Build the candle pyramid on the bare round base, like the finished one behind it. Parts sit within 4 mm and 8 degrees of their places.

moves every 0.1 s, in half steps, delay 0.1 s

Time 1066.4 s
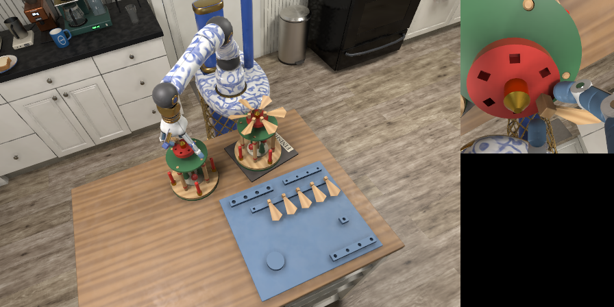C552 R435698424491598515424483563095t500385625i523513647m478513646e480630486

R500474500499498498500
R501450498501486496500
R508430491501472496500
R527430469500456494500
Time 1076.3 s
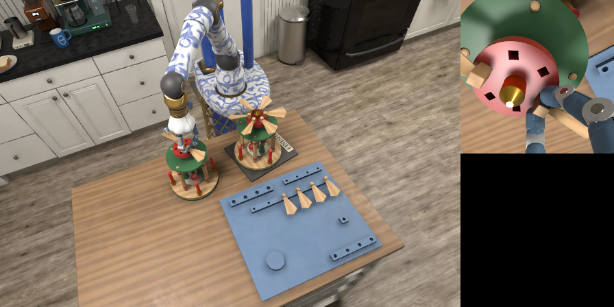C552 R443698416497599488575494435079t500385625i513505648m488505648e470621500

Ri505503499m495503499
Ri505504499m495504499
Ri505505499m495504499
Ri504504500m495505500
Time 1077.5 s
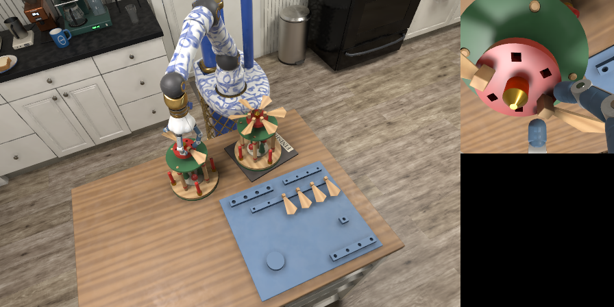C552 R443698416497599488575494435096t500385625i523513647m477513647e470621500

R507452496500502500500
R520442484502506499500
R547454460501510498500
R572478438503512497500
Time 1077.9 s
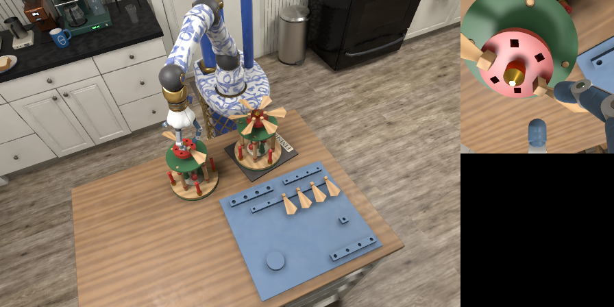C552 R445689415497599488574494433096t500385625i523513647m477513647e470621500

R587506427503514497500
R589526426503516495500
R591536432503518495500
R595540439503518495500
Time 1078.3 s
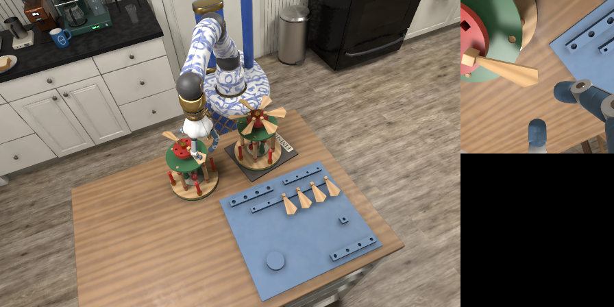C552 R464689398498600491565494424096t500385625i523513647m477513647e476633483

R600542450501518496500
R603542462501518498500
R605542476503518497500
R610542485503518495500
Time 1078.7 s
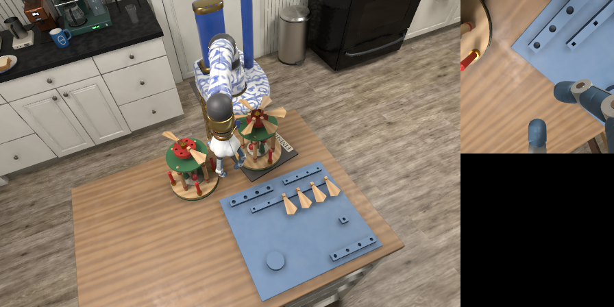C552 R483697389499600493555495417096t500385625i523513647m477513647e483642475

R610540498503518495500
R609542508503516497500
R603554512501514498500
R595564512501514498500
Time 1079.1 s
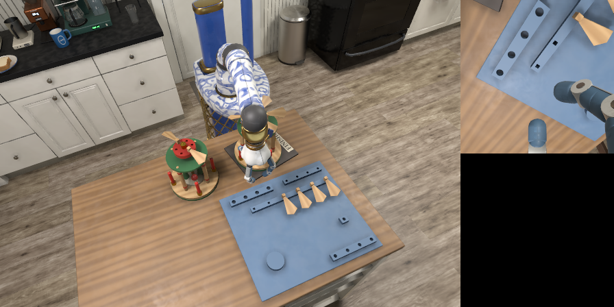C552 R506706388500600496544496410096t500385625i523513647m477513647e494648471

R579580513501510498500
R563594511501506498500
R544598508
R526596505
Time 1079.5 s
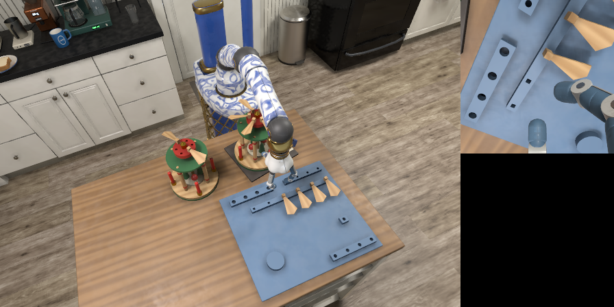C552 R524723390501600497537497407096t500385625i523513647m477513647e503652471

R513576502
R504550501
R501524502
R498506501
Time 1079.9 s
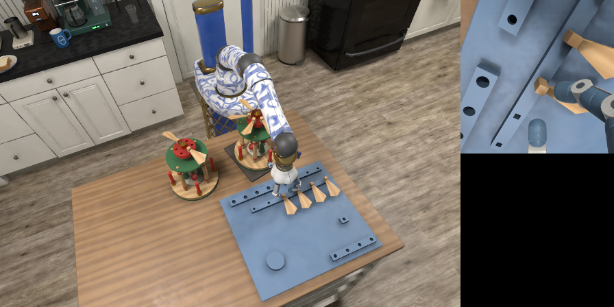C552 R528740391501600497536497407096t500385625i523513647m477513647e505657469

hold
hold
hold
hold
R500514500
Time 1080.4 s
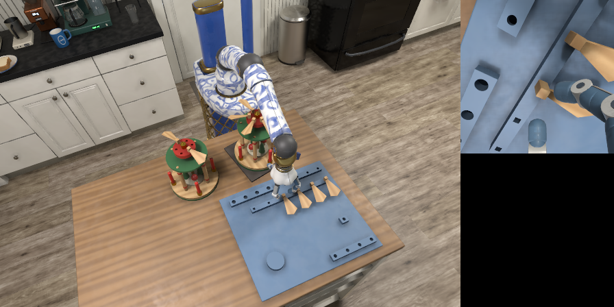C552 R527741391502600497536496407096t500385625i523513647m477513647e505657469

R501528502
R501534502
R501530502
R500518500
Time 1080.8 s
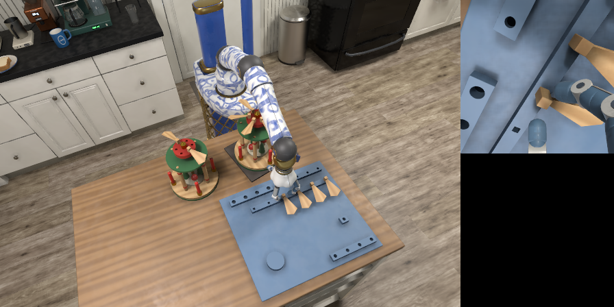C552 R528746391502600497537496407096t500385625i523513647m477513647e505658468

R500506500
hold
hold
Ri494497501m505497501
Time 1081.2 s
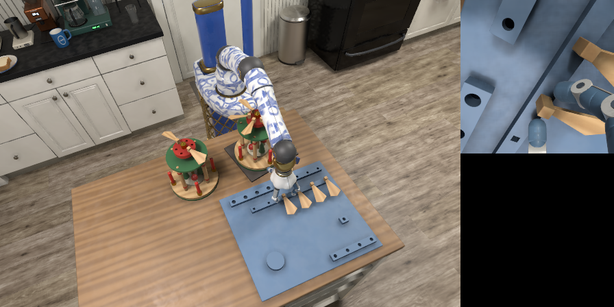C552 R528748391502600497537496407096t500385625i523513647m477513647e505659468

Ri495497501
Ri495497501m505497501
Ri493496500m506496500
Ri493496499m507496499
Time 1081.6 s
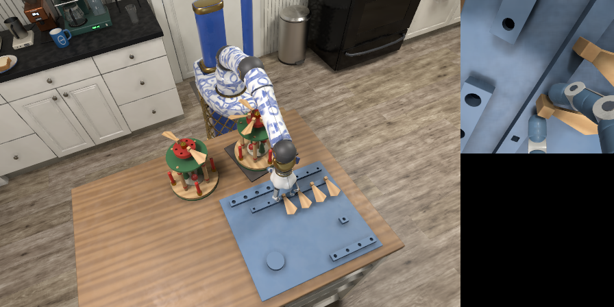C552 R528748391502600497537496407088t500385625i518510648m482511648e505659468

Ri492496498m508496499
Ri491495497m508495498
Ri491495497m508495497
Ri491496496m509495496
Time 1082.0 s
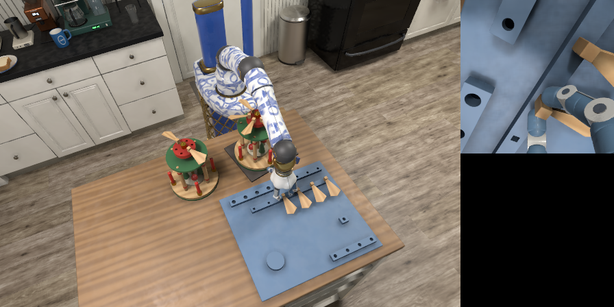C552 R528748391502600497537496407079t500385625i512506647m488506648e505659468

Rm509497497
Ri492499497m509498497
hold
R498498501501500502500
R500494500i491498496
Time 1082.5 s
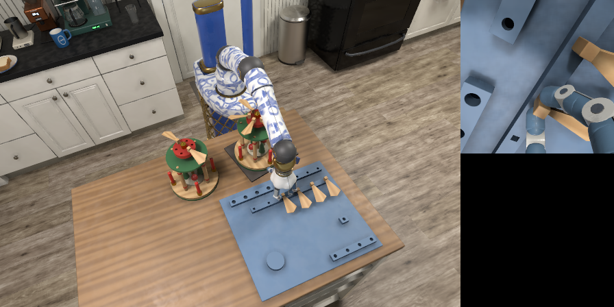C552 R528748391502600497537496407078t500385625i512505648m488505648e505659468

R500486500
R500476500
R496470501500502500500
R479460498500508500500
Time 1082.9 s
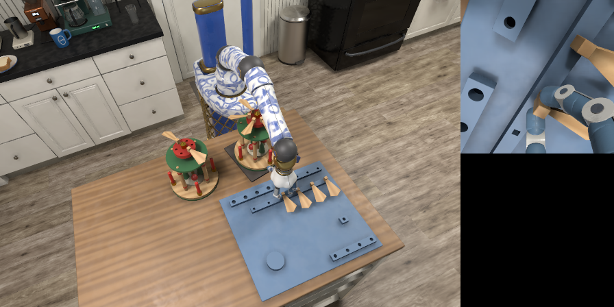C552 R528745391501600497537497407078t500385625i512505648m488505648e506658468

R457448496500514500500
R435436492500522500500
R420428490500528500500
R412426490500532500500
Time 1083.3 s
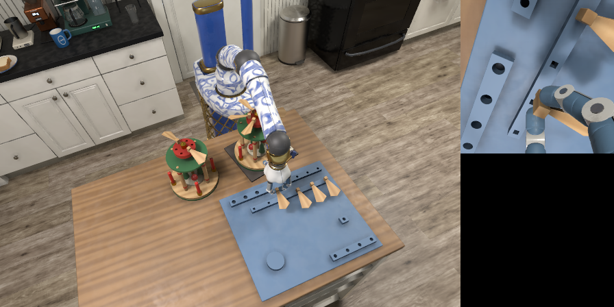C552 R517733390500600496524496403078t500385625i512504647m488505648e499651470

R410426491499534498500
R410426491499538498500
R409426493500540500500
R410426497500542500500
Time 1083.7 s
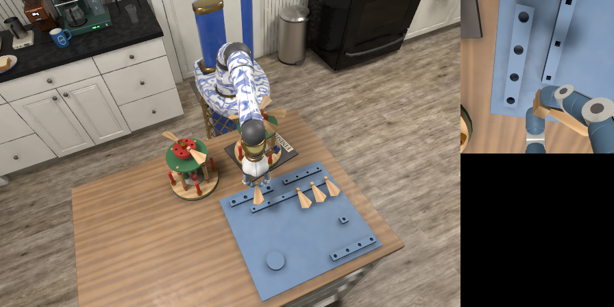C552 R500718388501600496501496400078t500385625i512504647m488505648e493647472

R411424503500542500500
R412424511500544500500
R414426519500544500500
R415424524498544501500
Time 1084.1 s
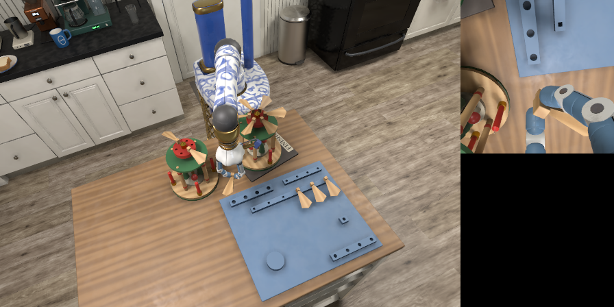C552 R479700390500600495466495406078t500385625i512504647m488504648e484642475

R415426531498544501500
R419426536499544498500
R420426542499544498500
R423426549500544500500
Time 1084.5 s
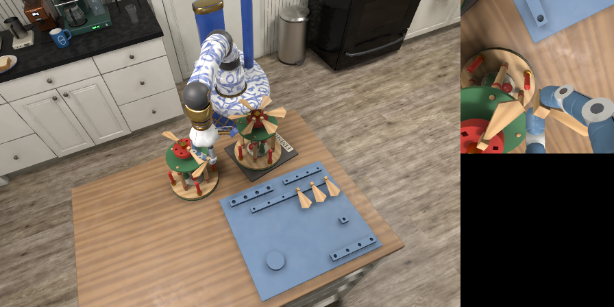C552 R463686396499600494440494420078t500385625i512504647m488504648e479637478

R424432555500542500500
R422446560499538498500
R418466561499538498500
R425510557500536500500
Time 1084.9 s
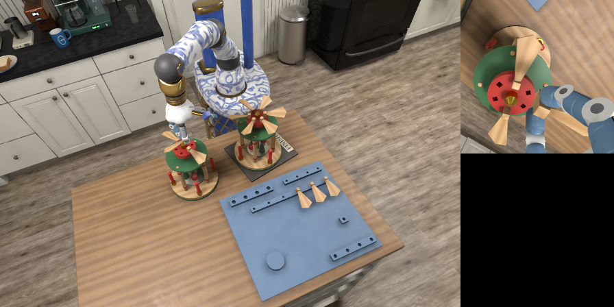C552 R446672407498600493418494442078t500385625i512504647m488504648e473631486

R438558545500532500500
R460586528500528500500
R479590514498522501500
R493572506498514501500
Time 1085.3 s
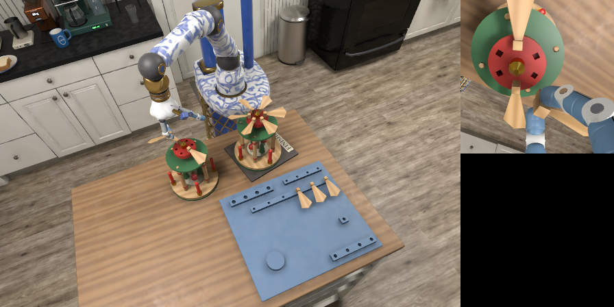C552 R433681417497600493407495464078t500385625i512504647m488504648e472625494

R499550504500506500500
R500526500
hold
R500500500
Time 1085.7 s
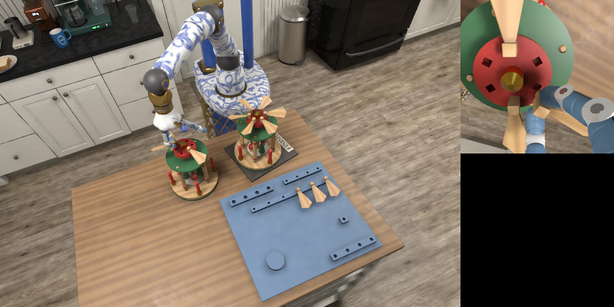C552 R432693418497600493405495470078t500385625i512504647m488504648e473624494

hold
hold
R502500499504500501500
R502502499507500504500
R503506497512500505500
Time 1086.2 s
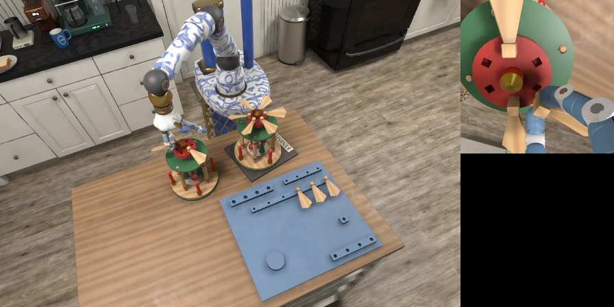C552 R432693418497600494405495470078t500385625i512504647m488504648e473625494

R504506499516502506500
R504506499514500506500
R501504498509500504500
R500502500
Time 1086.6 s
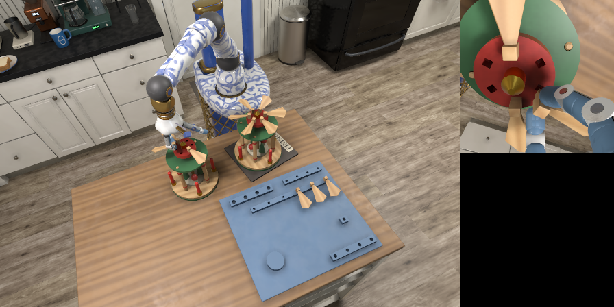C552 R433694418493600504405494470078t500385625i512504647m488504648e473628489

hold
hold
hold
R500502500
R500504500502500501500
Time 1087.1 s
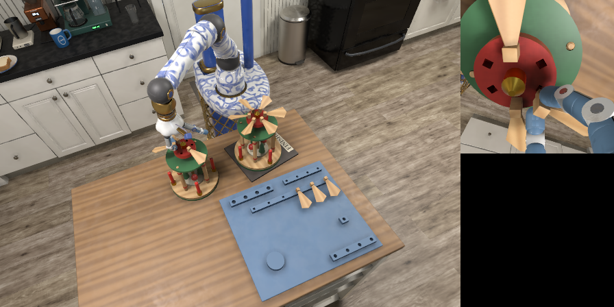C552 R433695418492600506405494470078t500385625i512504647m488504648e473629488

R502506499
R502508499
R500508500
R500508500
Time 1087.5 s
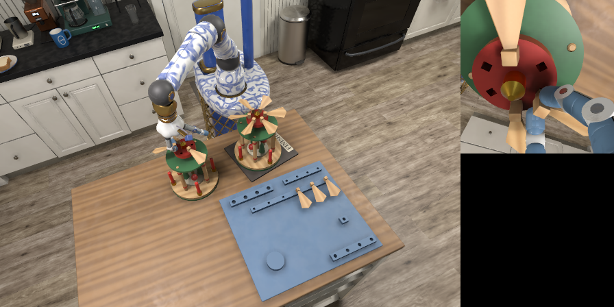C552 R433696418492599507405494470078t500385625i512504647m488504648e474630487

R500508500
R500508500
R500506500
hold
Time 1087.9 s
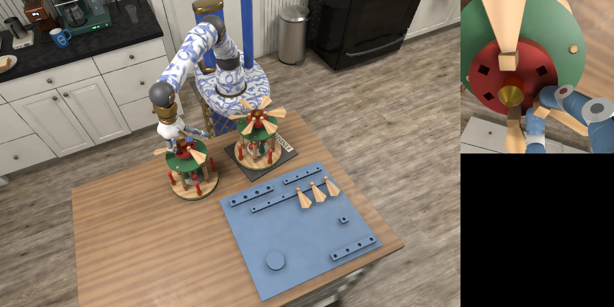C552 R433698418492599507405494470078t500385625i512504647m488504648e474630487

hold
hold
Ri505503500m495503500
R500500500
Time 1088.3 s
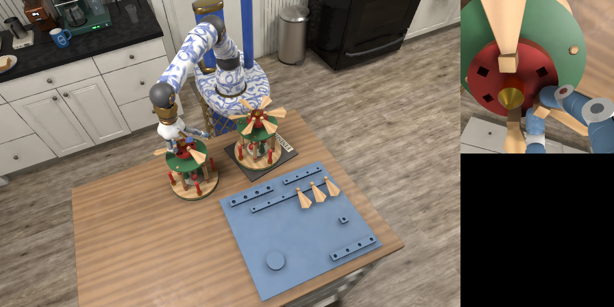C552 R433698418492599507405494470078t500385625i512504647m488505648e474630487

Rm495503500
Ri505503499m495503499
Ri505504499m495504499
Ri505505499m496504499
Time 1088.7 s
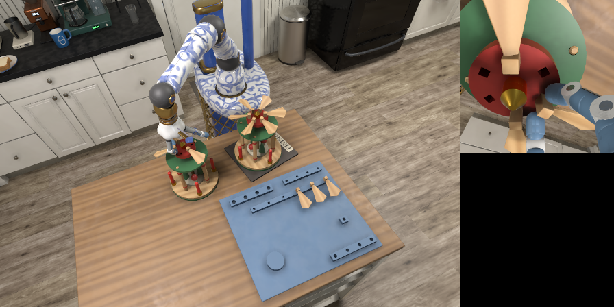C552 R433698418492599507405494470086t500385625i518508647m483508647e474630487

Ri505505500m495505500
hold
hold
hold
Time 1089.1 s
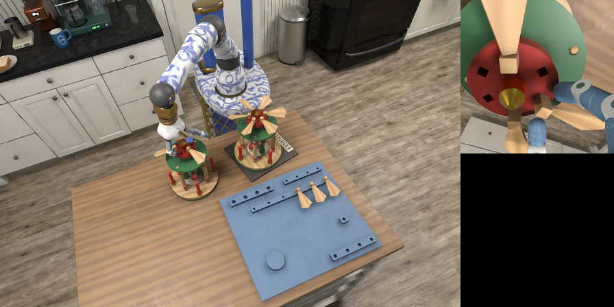C552 R433698418492599507405494470095t500385625i523513646m478513647e474630487

hold
hold
R500488500
R502476501500498500500
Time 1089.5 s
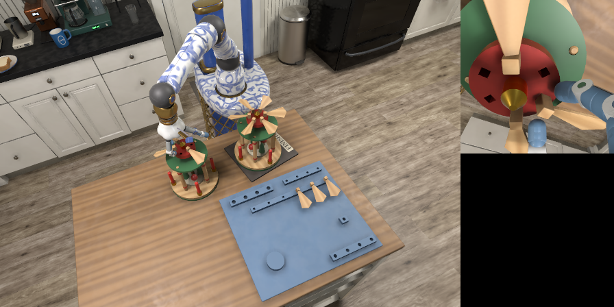C552 R433698418492599507405494470096t500385625i523513646m477513647e474630487

R524464510499496498500
R549456517499492496500
R574450526499486496500
R589448533499482496500
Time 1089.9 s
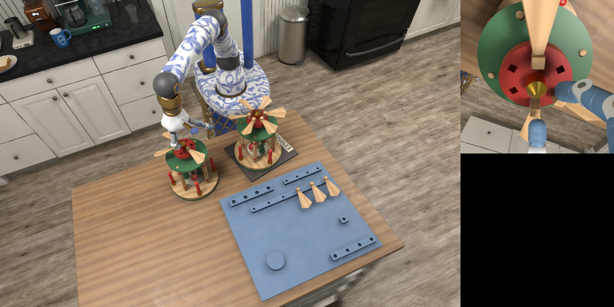C552 R440690420493600506406495466096t500385625i523513646m477513647e476627491

R598448536498478494500
R600448538498476492500
R600450538498476492500
R600452536498478494500
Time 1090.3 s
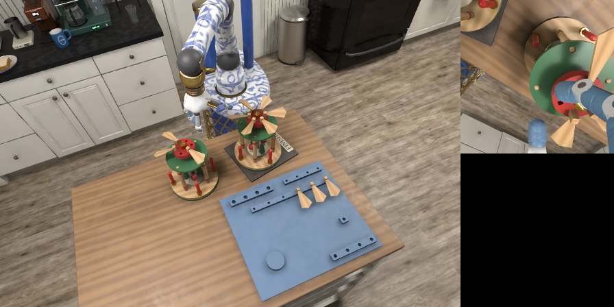C552 R461679428496600502413498451096t500385625i523513646m477513647e482618504

R598456536498480494500
R589464533498484494500
R567482524499488496500
R544496514
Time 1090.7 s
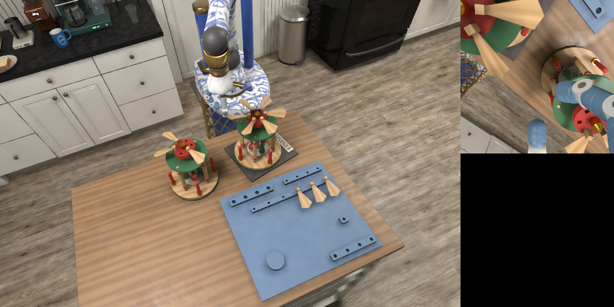C552 R481670434499600500421499439096t500385625i523513646m477513647e485614515

R521502507501498498500
hold
R500500500
R500500500
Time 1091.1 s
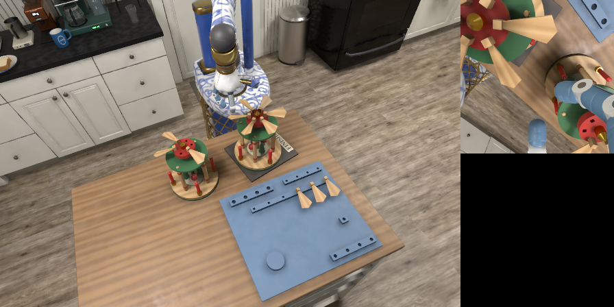C552 R485671436500600500422500438096t500385625i523513646m477513647e485613517

hold
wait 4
R518498497500496500500
R538498495500490500500
R566506491500484500500
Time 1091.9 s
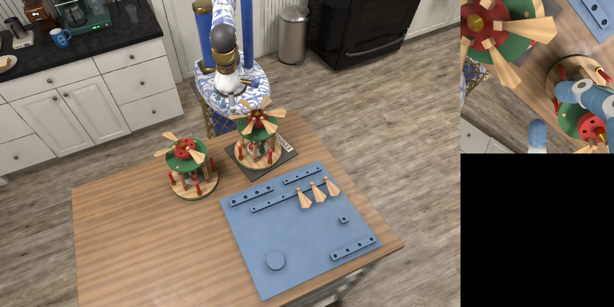C552 R486671436500600500422500437096t500385625i523513646m477513647e486613517

R590518489500476500500
R603526483502470501500
R607530480502466499500
R602532471502466499500
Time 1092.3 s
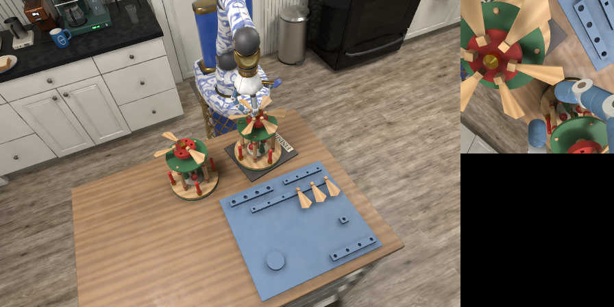C552 R507675432499600501436500423096t500385625i523513646m477513647e492616510

R591530461502464499500
R579530448502464499500
R570530440501464498500
R559530431501464498500
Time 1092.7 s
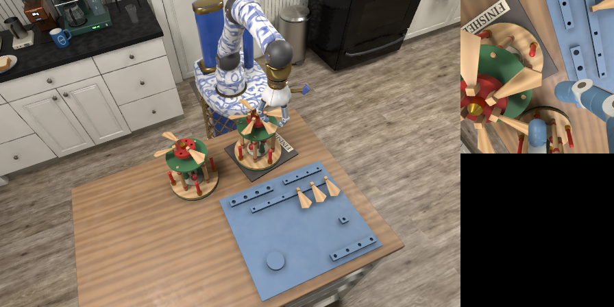C552 R525681423498600503459502409096t500385625i523513646m477513647e501626495

R552530427499464498500
R543542427499464498500
R537554433501464498500
R528572444501466498500
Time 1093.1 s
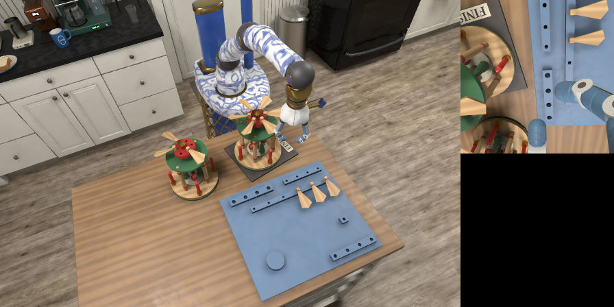C552 R535688409498600504481504402096t500385625i523513646m477513647e507640482

R523584456501466498500
R518592468499464498500
R513602473500464500500
R511608480502466499500
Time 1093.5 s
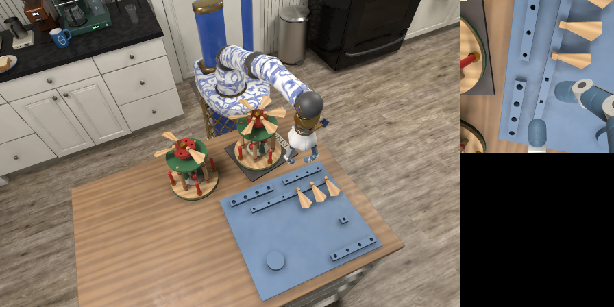C552 R540705400498600505508505400096t500385625i523513646m477513647e512658470

R508612485501468498500
R504604491501474498500
R501590496499480498500
R501572498499488498500
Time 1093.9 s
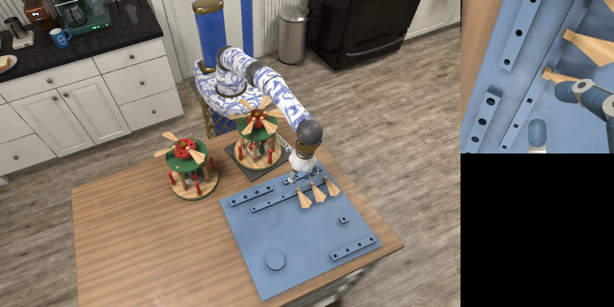C552 R542729397498600507531507405096t500385625i523513646m477513647e513665468

R502552499
R500528500
hold
hold
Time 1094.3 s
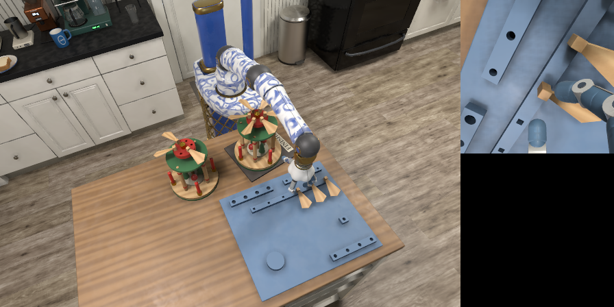C552 R542741396498600507536507407096t500385625i523513646m477513647e513668467

hold
hold
hold
R500512500
R500528500498498501500
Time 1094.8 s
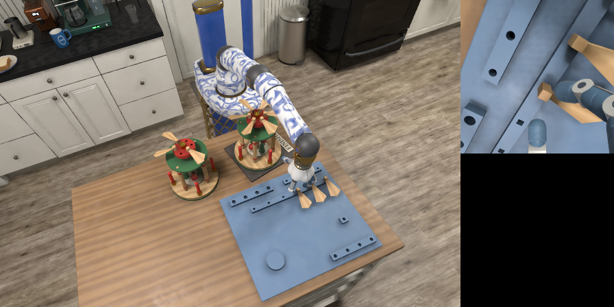C552 R542741396498600507536507407096t500385625i523513646m477513647e513667467

R500534500
R498528501
R498516501
R500506500
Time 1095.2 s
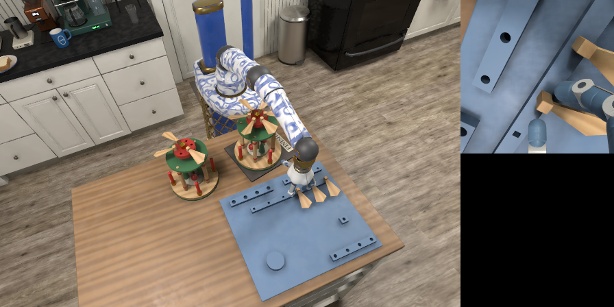C552 R542747396498600506537506407096t500385625i523513646m477513647e513669466

hold
hold
Ri494497501m506496500
Ri495497501m505497501
Ri495497501m505497501
